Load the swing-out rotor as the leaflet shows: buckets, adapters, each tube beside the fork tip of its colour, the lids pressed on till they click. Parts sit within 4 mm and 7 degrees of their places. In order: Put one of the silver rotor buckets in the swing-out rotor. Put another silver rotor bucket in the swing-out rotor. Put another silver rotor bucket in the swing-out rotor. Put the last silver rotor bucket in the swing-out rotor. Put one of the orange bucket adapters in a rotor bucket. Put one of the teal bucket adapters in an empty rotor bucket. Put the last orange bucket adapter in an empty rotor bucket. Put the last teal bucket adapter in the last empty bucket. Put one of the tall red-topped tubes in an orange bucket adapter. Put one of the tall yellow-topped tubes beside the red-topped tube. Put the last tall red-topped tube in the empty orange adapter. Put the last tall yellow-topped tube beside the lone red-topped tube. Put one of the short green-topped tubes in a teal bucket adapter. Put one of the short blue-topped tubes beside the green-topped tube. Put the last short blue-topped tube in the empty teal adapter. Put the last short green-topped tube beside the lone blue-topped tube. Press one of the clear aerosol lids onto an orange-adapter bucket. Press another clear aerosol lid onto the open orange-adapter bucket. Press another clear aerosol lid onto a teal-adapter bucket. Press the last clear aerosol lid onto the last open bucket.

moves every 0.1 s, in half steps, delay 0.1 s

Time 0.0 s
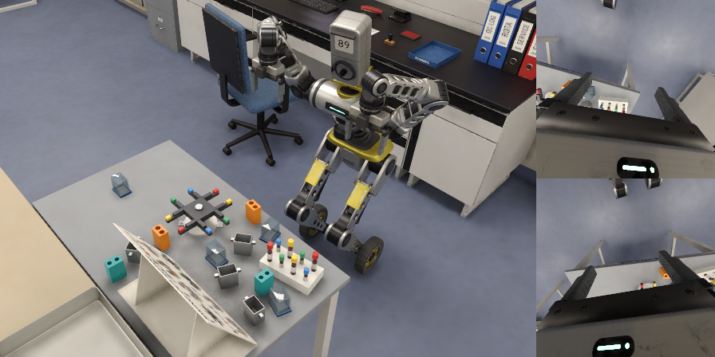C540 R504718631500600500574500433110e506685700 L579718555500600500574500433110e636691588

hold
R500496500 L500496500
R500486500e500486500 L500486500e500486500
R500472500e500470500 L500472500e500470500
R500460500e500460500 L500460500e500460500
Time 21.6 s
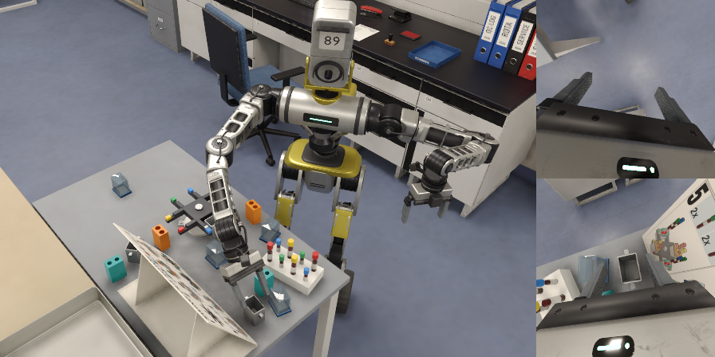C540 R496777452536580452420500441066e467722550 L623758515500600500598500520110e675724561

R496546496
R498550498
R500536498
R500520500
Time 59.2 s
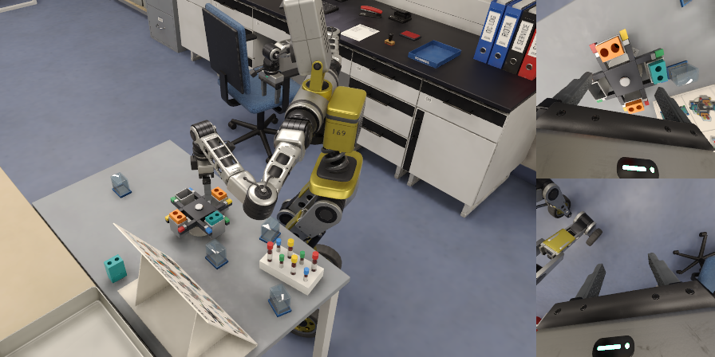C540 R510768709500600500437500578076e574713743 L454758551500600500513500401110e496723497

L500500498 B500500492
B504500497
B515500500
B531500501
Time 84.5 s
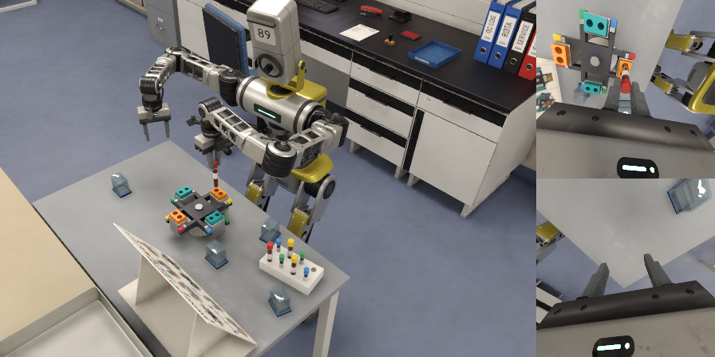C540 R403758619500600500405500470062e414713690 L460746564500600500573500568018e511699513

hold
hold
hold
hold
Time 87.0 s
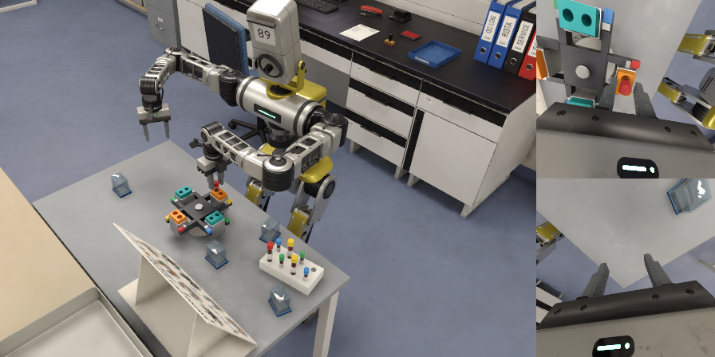C540 R403758619500600500405500470062e413713689 L461768563500600500573500568030e510711511

L514440486
L538448462500502500500
L560470440500502500503
L572496428500502500500
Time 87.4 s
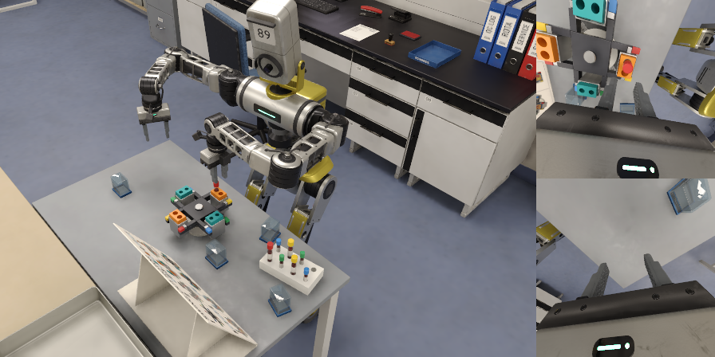C540 R403758619500600500405500470062e413713689 L468756556499600500574500568033e520705506

L576512422500502498500
L578518422500502498500
L580518422500504498500
L578516422
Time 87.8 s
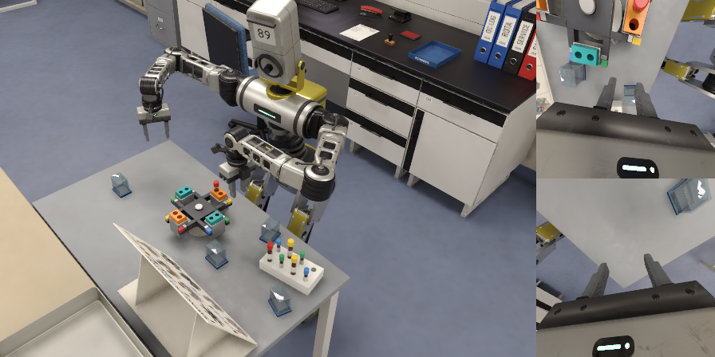C540 R403758619500600500405500470062e413713689 L485759539500600500575500566033e543709497

L578516422500502500500
L578516422500502500500e622508502
L578516422
L578516422500502498500
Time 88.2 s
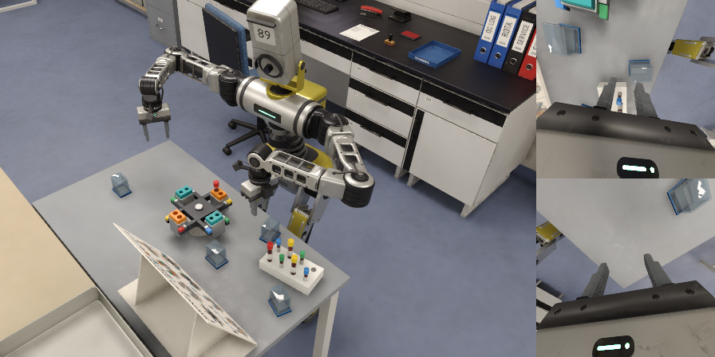C540 R403758619500600500405500470062e413713689 L500762525499600501576500565033e564711496

L578516422
L574516424498502498500
L564512434498502500500
L550510450500502500500
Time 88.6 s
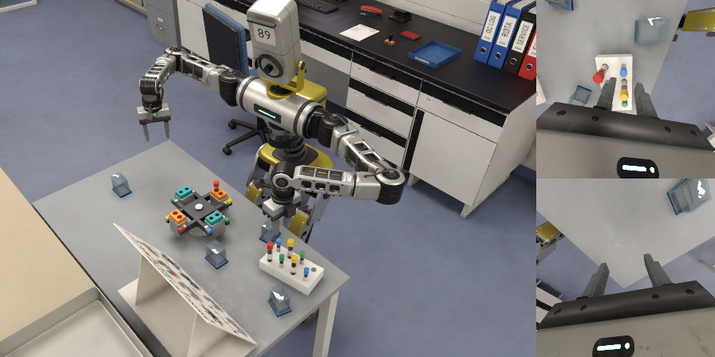C540 R403758619500600500405500470062e413713689 L516766508500600500577500564033e586713502

L530506468
L512502486
hold
hold
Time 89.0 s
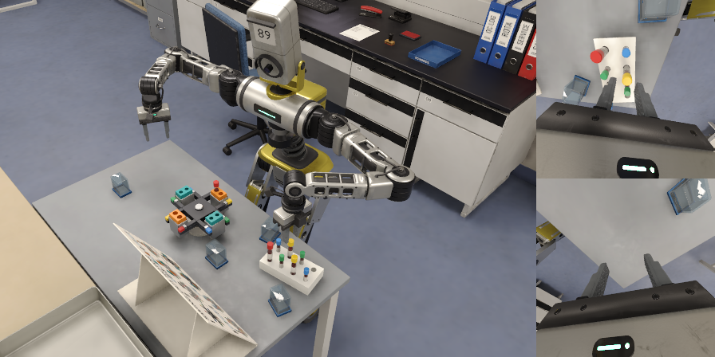C540 R403758619500600500405500470062e413713689 L522767502500600501577500563033e594714506

L500508504
L502516506
L502526504
L500530502
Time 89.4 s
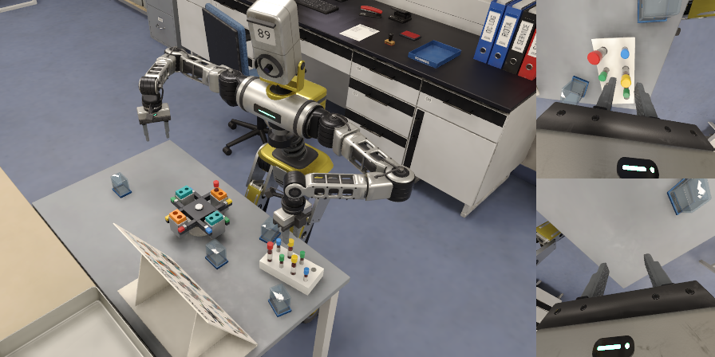C540 R403758619500600500405500470062e413713689 L522770503500600501577500563033e594715506

L500528500
L500518500
L500510500
hold
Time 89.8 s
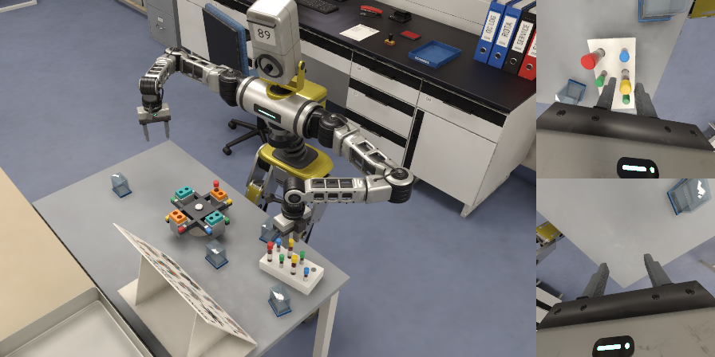C540 R403758619500600500405500470062e413713689 L522774503500600501577500563033e594716506

L500500500
L500498500500500500481
hold
L500500500
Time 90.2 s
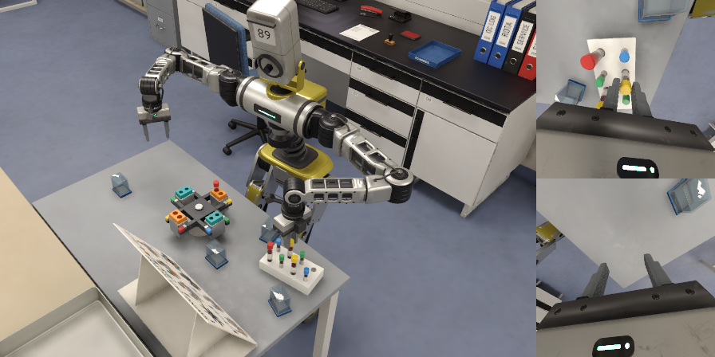C540 R403758619500600500405500470062e413713689 L522774503500600501577500563018e594716506

hold
L500496500
L500476500500500500494
L500454500
L500440500
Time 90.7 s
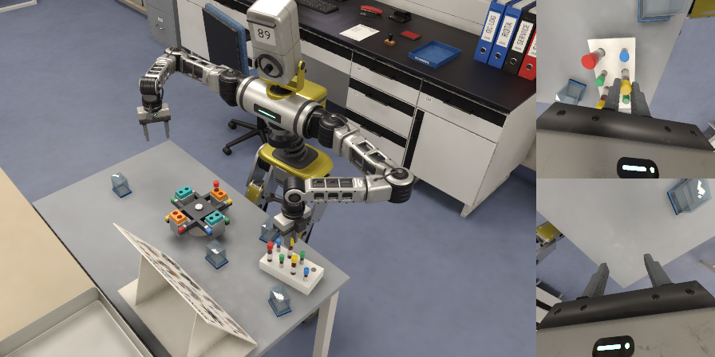C540 R403758618500600500405500470062e413713689 L522772503500600501577500563018e594715506

L496434504
L480426518e476472488
L462422536500498500500
L444436554
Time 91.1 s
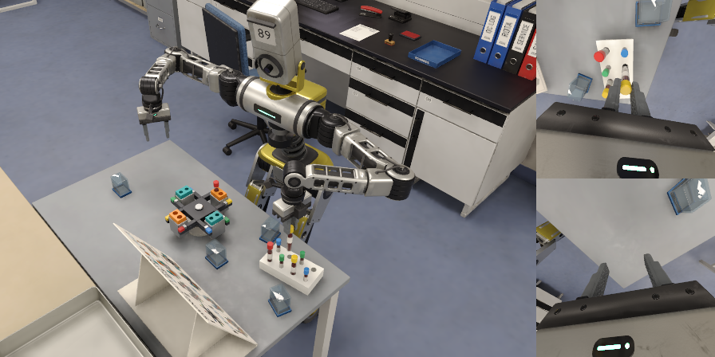C540 R403758618500600500405500470062e413713689 L521758505500600501577500563018e592712505

L432456568500498498500
L424468574
L422472576500498500500
L422474574
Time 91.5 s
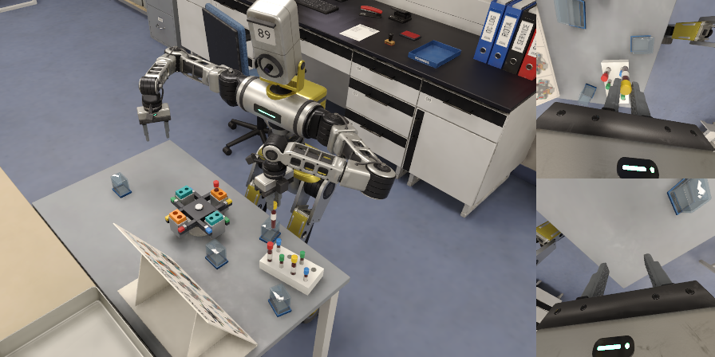C540 R403758619500600500405500470062e413713689 L507747518501600500576499565018e574705498

L422474574502498502500e394466498
L424474576502498502500e394460510
L424472576500496502500
L422472574
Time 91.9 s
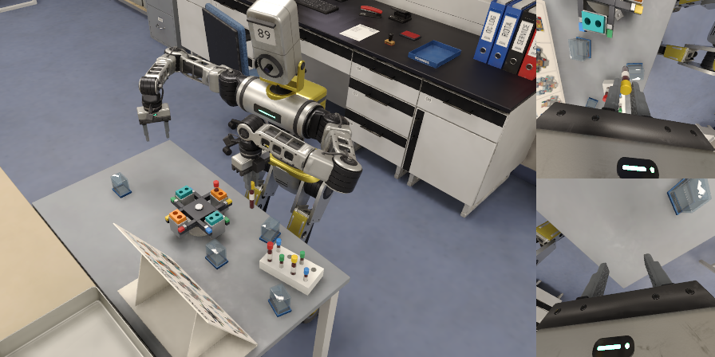C540 R403758619500600500405500470062e413713689 L488740537501600500575500566018e544696499

L422474574
L422480576500498500500
L426490574
L444520554
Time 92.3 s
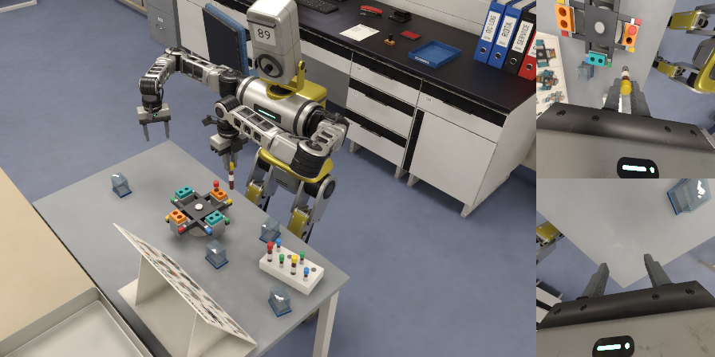C540 R403758619500600500405500470062e413713689 L471735553501600500574499567018e522691508

L468550530
L486560512502498502500
L496552502
L500530500
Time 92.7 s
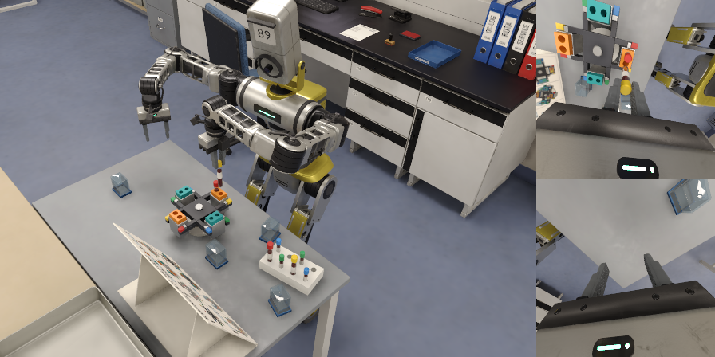C540 R403758618500600500405500470062e413713689 L464745559500600500573500568018e516696510

hold
hold
hold
L502506498
L502514500
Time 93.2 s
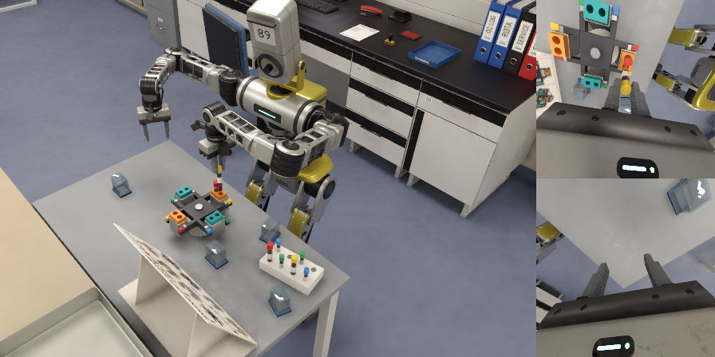C540 R403758619500600500405500470062e413713689 L464747559500600500573500568018e516697509

L502518500
L500520500
L500530500
L500540500
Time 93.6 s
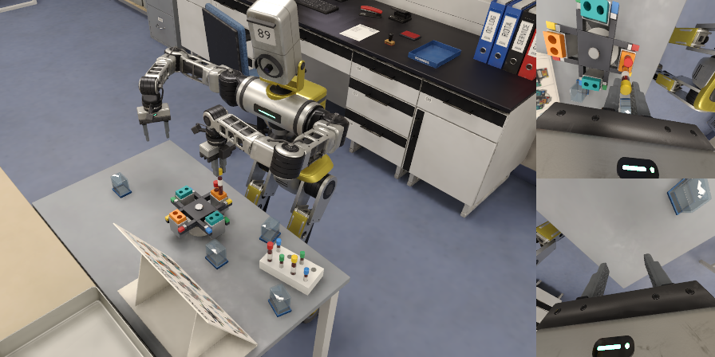C540 R403758619500600500405500470062e413713689 L465751559500600500573500568018e516698509

L500544500e498514498
L500544500
L500544500
L502544500
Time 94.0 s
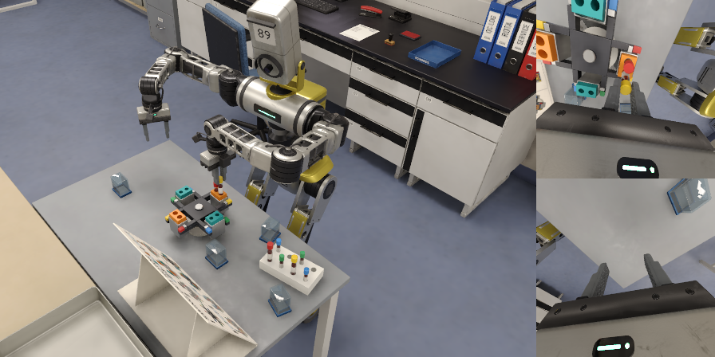C540 R403758619500600500405500470062e413713689 L464761559500600500573500568018e516703508

L500532500
L500520500
L500510500
hold
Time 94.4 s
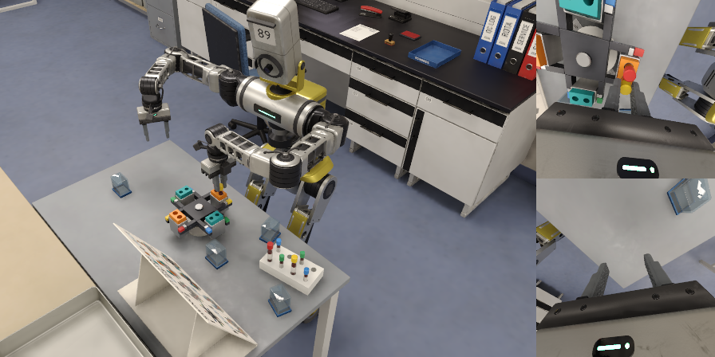C540 R403758619500600500405500470062e413713689 L465767559500600500573500568018e515706508

hold
L500502500500500500512
hold
hold
hold
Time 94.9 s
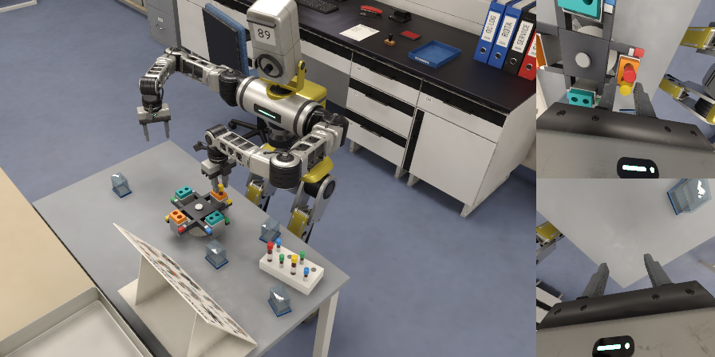C540 R403758619500600500405500470062e413713689 L465768559500600500573500568030e515706508

L500484500
L500456500
L510442484500502500500
L530450458
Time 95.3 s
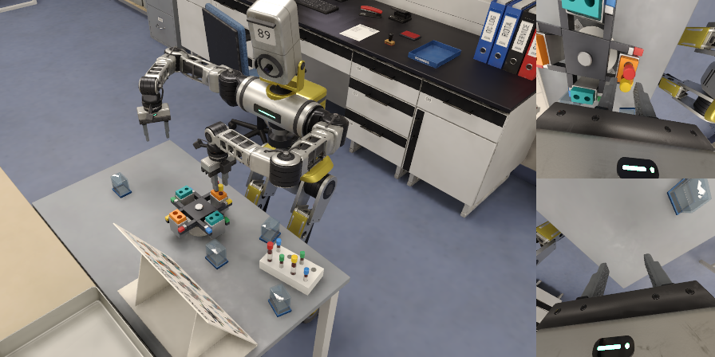C540 R403758619500600500405500470062e413713689 L465762559500600500573500568030e517702508

L548472432500502500503
L556498418500502500500
L560514412
L562520410500502498500
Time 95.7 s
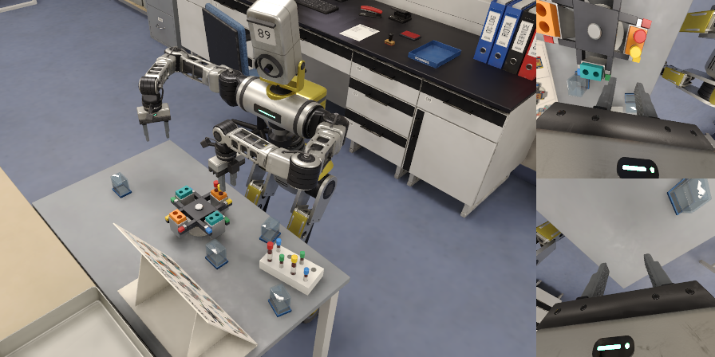C540 R403758619500600500405500470062e413713689 L475758544500600500574500567033e536703499

L562520410500504498500
L562518410
L562518410498502500500e596510496
L562518410498502500500
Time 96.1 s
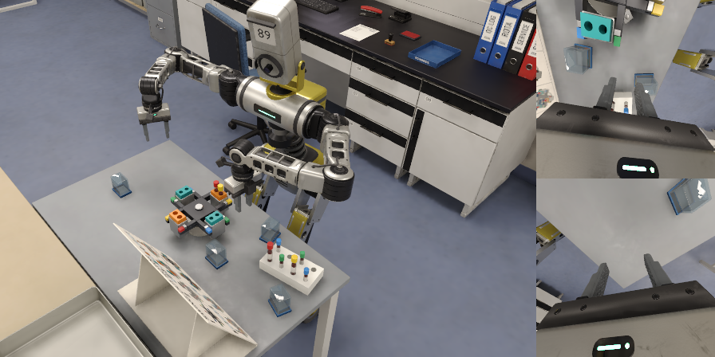C540 R403758619500600500405500470062e413713689 L487761527500600501576500565033e552706496

L560518412500502500500
L560518414500502498500
L552516426
L538510444498502500500
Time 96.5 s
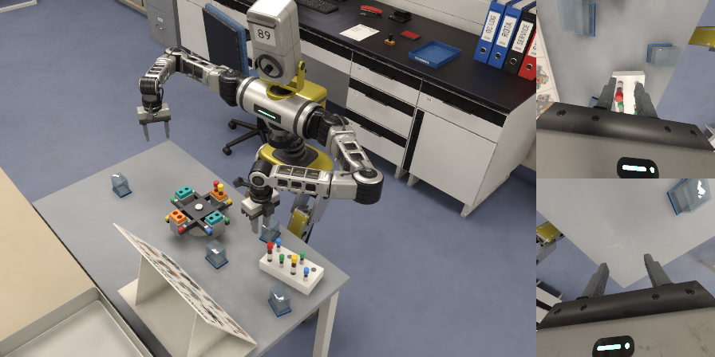C540 R403758618500600500405500470062e413713689 L502766506500600500577500564033e575710498

L524506466
hold
hold
L498500500
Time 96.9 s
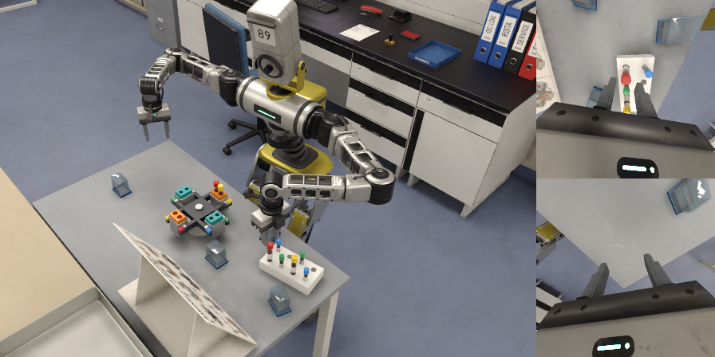C540 R403758619500600500405500470062e413713689 L506767500500600500577500563033e578711499

hold
L500510500
L500528502
L500536502
